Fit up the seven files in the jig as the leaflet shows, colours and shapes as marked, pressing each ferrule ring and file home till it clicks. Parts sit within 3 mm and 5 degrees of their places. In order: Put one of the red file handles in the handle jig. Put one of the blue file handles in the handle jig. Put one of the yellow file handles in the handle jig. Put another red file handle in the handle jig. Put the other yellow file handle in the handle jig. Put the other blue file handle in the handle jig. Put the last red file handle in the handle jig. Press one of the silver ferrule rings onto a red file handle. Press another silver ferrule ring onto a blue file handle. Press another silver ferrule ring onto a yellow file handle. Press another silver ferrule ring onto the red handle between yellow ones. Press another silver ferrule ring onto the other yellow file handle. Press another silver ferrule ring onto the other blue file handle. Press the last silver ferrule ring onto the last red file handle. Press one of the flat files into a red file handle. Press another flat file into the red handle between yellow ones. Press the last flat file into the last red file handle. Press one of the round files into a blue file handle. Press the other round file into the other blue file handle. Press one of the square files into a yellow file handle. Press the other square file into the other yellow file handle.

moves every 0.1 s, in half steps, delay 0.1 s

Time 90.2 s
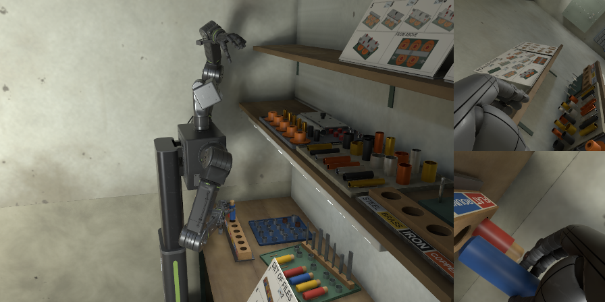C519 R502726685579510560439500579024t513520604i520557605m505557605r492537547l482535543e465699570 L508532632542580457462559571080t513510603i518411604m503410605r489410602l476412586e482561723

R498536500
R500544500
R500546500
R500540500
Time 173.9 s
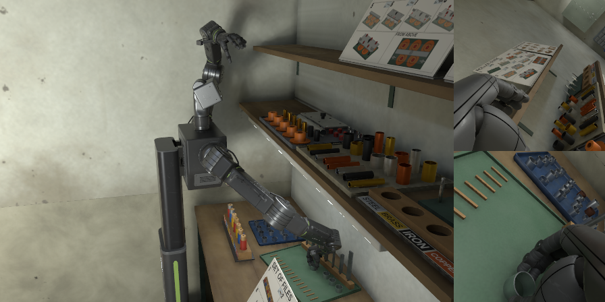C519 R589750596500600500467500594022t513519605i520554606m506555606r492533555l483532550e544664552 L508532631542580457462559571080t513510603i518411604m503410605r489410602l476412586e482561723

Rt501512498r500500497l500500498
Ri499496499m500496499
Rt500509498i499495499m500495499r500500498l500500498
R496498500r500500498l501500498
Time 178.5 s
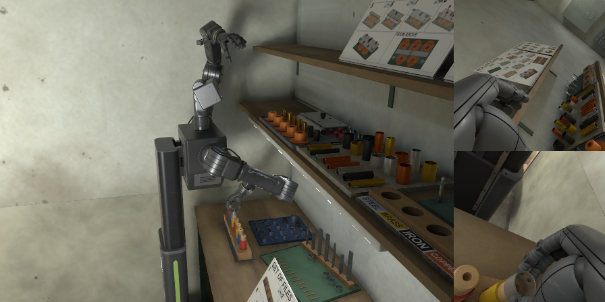C519 R505725673501600496402502520020t513521604i520554605m505554605r492535547l482535543e556667606 L508532632542580457462559571080t513510603i518411604m503410605r489410602l476412586e482561723

hold
hold
hold
R498502500t502514497i499492498m500494498r500501500l500500501
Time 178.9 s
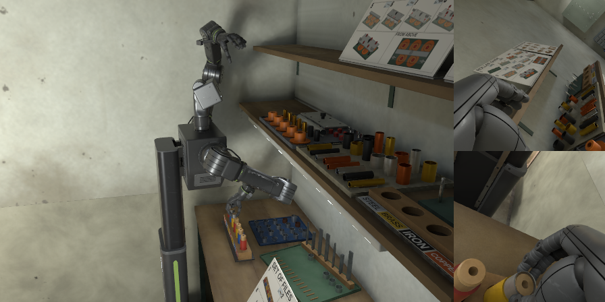C519 R505728673501600497402502520020t513521604i520554605m505554605r492535547l482535543e555668606 L508532632542580457462559571080t513510603i518411604m503410605r489410602l476412586e482561723

R498504500t503528490i498486495m499487495r500500501
R498506500t506541478i497478490m499480489r500500501
R498508498t506543475i496477489m499479488
R500512498t506543474i499475489m500478488r500501499
R500518498
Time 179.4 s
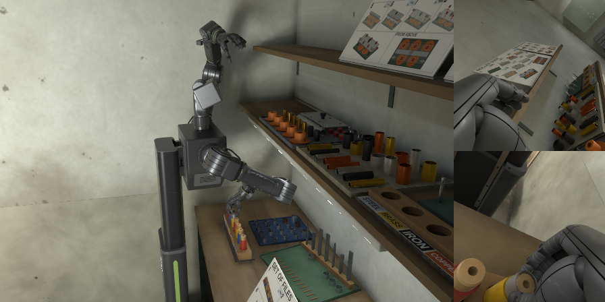C519 R504729673501600497402502520018t515523604i519554605m504553605r492535548l482535543e555668606 L508532632542580457462559571080t513510603i518411604m503410605r489410602l476412586e482561723

R500522498l500500499
R500526496i498476489
R500528496
R500530496
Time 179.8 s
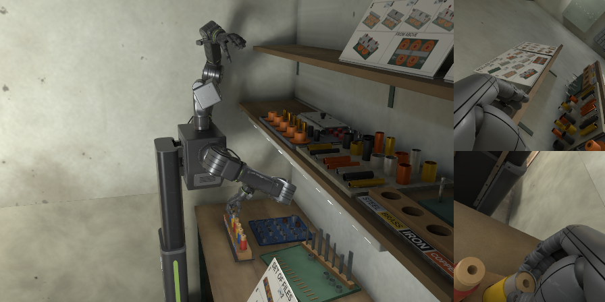C519 R504729673500600497402501521018t515522604i520552605m505553604r492536547l481535543e555669606 L508532632542580457462559571080t513510603i518411604m503410605r489410602l476412586e482561723

hold
hold
R502524496
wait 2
R500512498t501526491i498489496m499489496
R498500500t500501500i500499500m500499500
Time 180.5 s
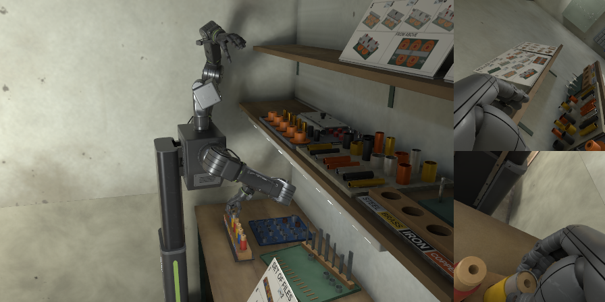C519 R504730673500600497402501521018t516521604i521551604m505552603r492536547l481535543e554669606 L508532631542580457462559571080t513510603i518411604m503410605r489410602l476412586e482561723

R498498500t500499500i500501500m500501500
R498496500t500499500i500501500m501502500
R498496500t500499500i500502500m500503500
R498492500t500498499i500502500m500503500
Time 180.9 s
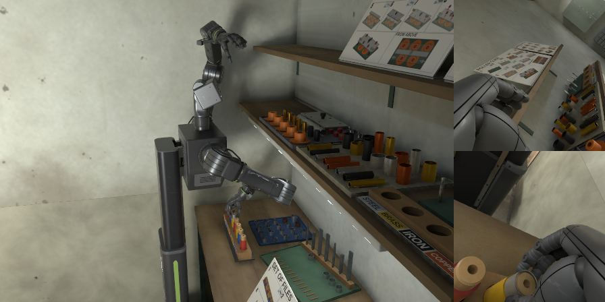C519 R504730673501600497402502520022t516518605i521553605m505553603r492536547l481535543e555669607 L508532632542580457462559571080t513510603i518411604m503410605r489410602l476412586e482561723

R498478500t499493499i500509500m500510501r500499503l500499503
R502462496t498491500i499513501m500513502
R518456476500508502500t498494500r500498506l501499505
R540458452500518502500t498498500i499506500r500499504l501500503e526468430
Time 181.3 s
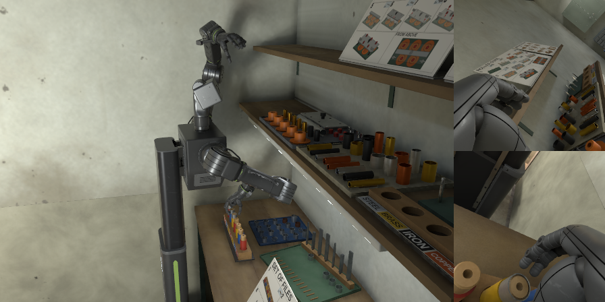C519 R504727673501600497402502521037t515512604i521562605m505563604r492535549l481534545e555668607 L508532632542580457462559571080t513510603i518411604m503410605r489410602l476412586e482561723

R564476424500530504500r500500503l500500502e522470386
R580492406500538506500r500500502l500500501e512472360
R590508396500544506500l500500501
R592514394498544506500
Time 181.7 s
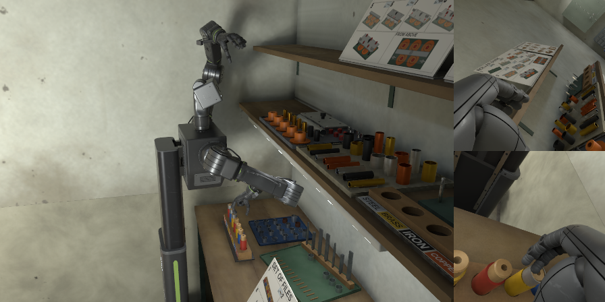C519 R515722661498600497407499537045t513510604i520568605m505568605r492534554l482533548e559663591 L508532632542579456462559571080t513510603i518411604m503410605r489410602l476412586e482561723

R592518394498544506500r500500501l500500501
R592520394498544506500
R592520394498544504500l501499501
R594520394500544504500
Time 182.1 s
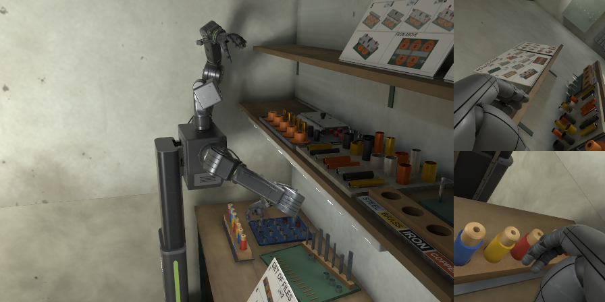C519 R530725644493600498420496559045t513510604i520568605m505568605r492534555l482533549e555660566 L508532631542580457462559571080t513510603i518411604m503410605r489410602l476412586e482561723

R594520396500542502500
R596522398500542502500e454474420
R596520398498542500500e458472432
R596520400498544498500e462474444
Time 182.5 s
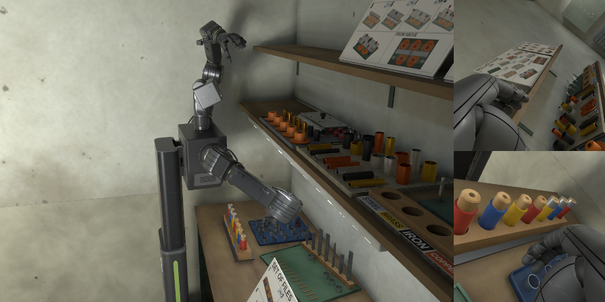C519 R546728626491600500437494577045t513510604i520568605m505568605r492534555l482533550e546656549 L508532631542580457462559571080t513510603i518411604m503410605r489410602l476412586e482561723

R598518402498544494500e464478452
R598518402500544492500e468480460
R600516404500544490500e472486468
R600516406500544488500
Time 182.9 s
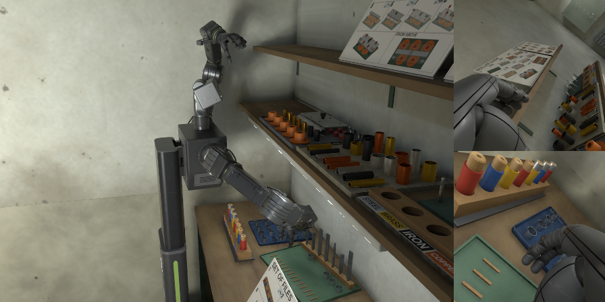C519 R563732610494600502458496591045t513510604i520568605m505568605r492534555l482533550e540652540 L508532631542580457462559571080t513510603i518411604m503410605r489410602l476412586e482561723

R602516408498544486500
R604516410498544482500
R604518414498544482500
R600522418498542482500
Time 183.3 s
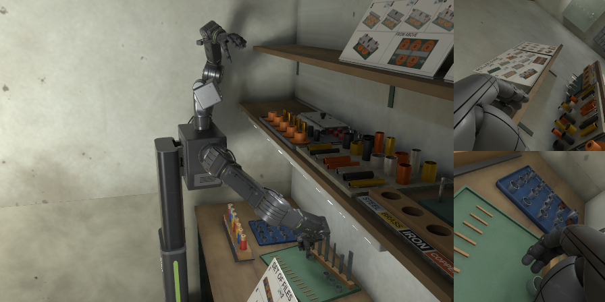C519 R579734596500600502479498598045t513510604i520568605m505568605r492534555l482533550e536651536 L508532631542580457462559571080t513510603i518411604m503410605r489410602l476412586e482561723

R586528428498536484500
R570532444498530486500
R544526466
R520514484498510496500
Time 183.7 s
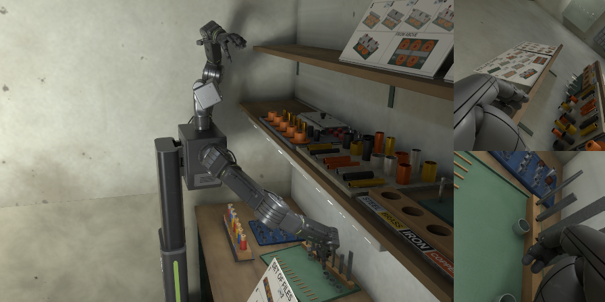C519 R595739582510599500503499600045t513510604i520568605m505568605r492534555l482533550e536654537 L508532631542580457462559571080t513510603i518411604m503410605r489410602l476412586e482561723

hold
R498500502
hold
hold
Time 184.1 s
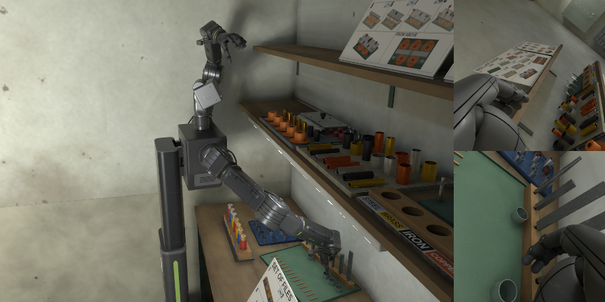C519 R597740581511599500505500600045t513510604i520568605m505568605r492534555l482533550e536655538 L508532631542580457462559571080t513510603i518411604m503410605r489410602l476412586e482561723

R502522506t500506500i500495500m500495500
R506546508e518528530
R506556508i500495500m500495500
R504548506t499504500i500495500m500495500
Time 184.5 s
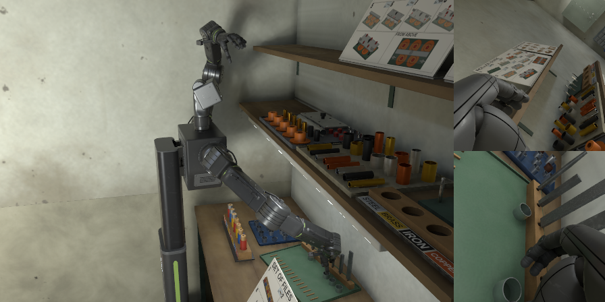C519 R598745581511599500505500600036t513515604i520564605m505563605r492534555l482533550e537657540 L508532631542580457462559571080t513510603i518411604m503410605r489410602l476412586e482561723

R500530502498500498500i500495500m500495500
Rt500503500i500495500m500495500
Rt500503500i500495500m500495500
Rt500503500i500495500m500495500
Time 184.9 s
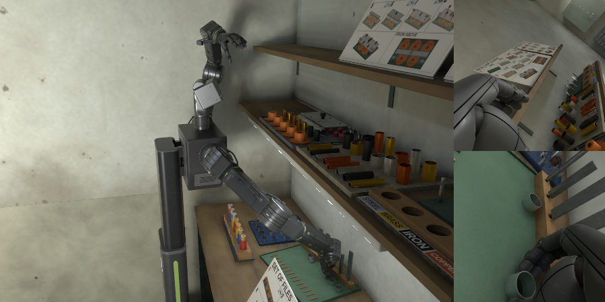C519 R599750581511599499505500600026t513518604i520558605m505557605r492534555l482533550e539661544 L508532631542580457462559571080t513510603i518411604m503410605r489410602l476412586e482561723

Rt500503500i500495500m500495500
Rt500499500i500495500m501500500
Rt500502500i500499500m500499499
R496494504t501508498i499499499m500497498r500500499l500500499
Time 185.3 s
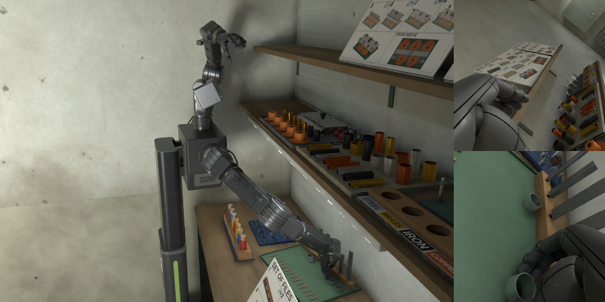C519 R599750581511599499505500600023t512518604i520553606m505555606r492534555l482533550e539661544 L508532631542580457462559571080t513510603i518411604m503410605r489410602l476412586e482561723

R486480512500496500500t501510498i499499499m500496498r500500497l500500498
R472464524498490502500t501507499m500497499
R448458544496478504500i500497499m500496499l501500498
R424462564494470508500t500506499r500500498l501500498
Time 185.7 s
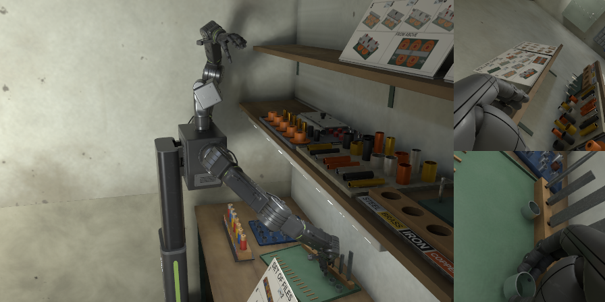C519 R596747584511599499502501600021t513520604i520554605m505554605r492534553l482533548e538659542 L508532631542580457462559571080t513510603i518411604m503410605r489410602l476412586e482561723

R408468578494464510500t500507499i500496499r500500498
R400472586494462510500t500509498r500500498l500500498
R396472588494460510500m500495498r500500498e514482504
R396474588494458510500r500500498l500501498
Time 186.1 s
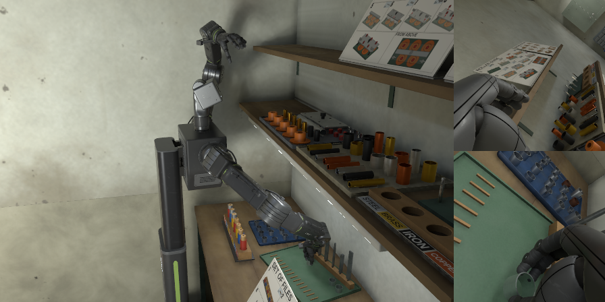C519 R582742596507600497482504598021t513520604i520553605m505554605r492534550l483533546e538655539 L508532631542580457462559571080t513510603i518411604m503410605r489410602l476412586e482561723

R396472588494458510500r500501498
R396472588496458508500
R394470590498458506500
R396470588500460504500
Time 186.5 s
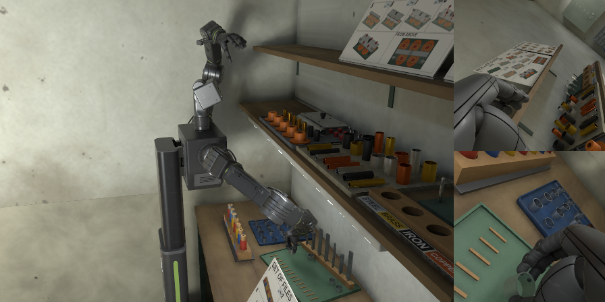C519 R565738610503600495459506591021t513520604i520553605m506554605r492535548l482534544e541653541 L508532631542580457462559571080t513510603i518411604m503410605r489410602l476412586e482561723

R396470588500458504500r499501499l500501499e532506538
R398468586502458504500e534508542
R396466586504458502500e536510548
R396466586506458500500e536516556
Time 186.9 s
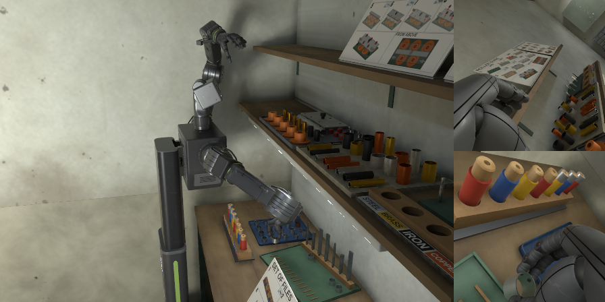C519 R548733625503600496439505579021t513520604i520553605m506554605r491535548l482535543e545654546 L508532631542580457462559571080t513510603i518411604m503410605r489410602l476412586e482561723

R398464586508460498500e536518562
R398464584510458500500e536520572
R398464584510458500500
R398466584510458498500
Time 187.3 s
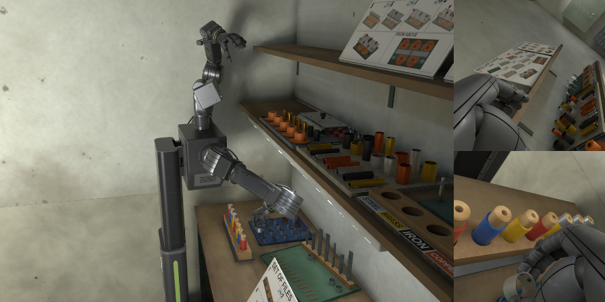C519 R533728637504600500424503565021t513520604i520553605m506554605r491535548l482535543e551656556 L508532631542580457462559571080t513510603i518411604m503410605r489410602l476412586e482561723

R398468584510458498500
R400472582512460498500
R410480574510464498500
R424490562508470498500
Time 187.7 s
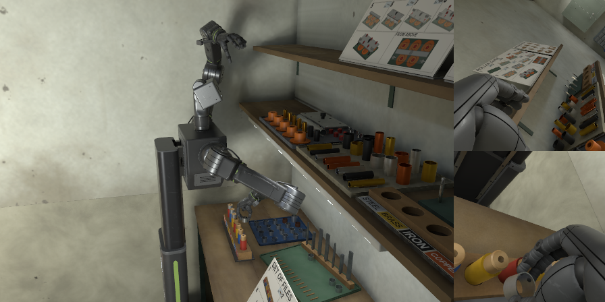C519 R515722653504600507409501542021t513520604i520553605m506554605r491535548l482535543e557661572 L508532631542580457462559571080t513510603i518411604m503410605r489410602l476412586e482561723

R450496538506480498500
R474500518
hold
hold
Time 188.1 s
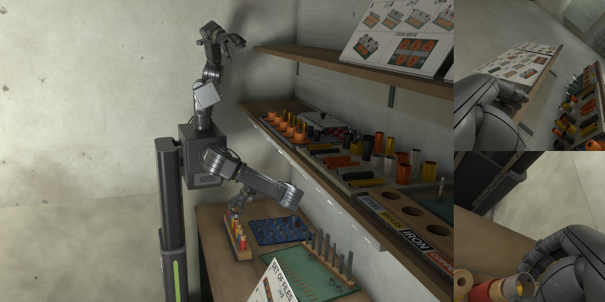C519 R507721660505599511405501531021t513520604i520553605m506554605r491535548l482535543e558664584 L508532632542580457462559571080t513510603i518411604m503410605r489410602l476412586e482561723

hold
hold
hold
hold
hold
